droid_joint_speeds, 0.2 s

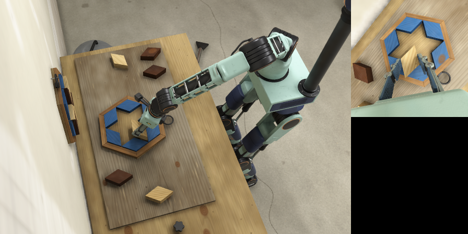R joints -44 48 -38 99 19 26 38, 616 76 93, 33 -23 -92, -57 -82 1, 54. Torso joints 394. Base. Camera 753 865 1509, -18 -48 -86, -96 27 5

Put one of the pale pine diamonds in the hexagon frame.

[-0.03, 0.01, -0.01, 0.03, 0.00, -0.05, 0.02, 0.68, 0.000, 0.000, 0.000, 0.00]
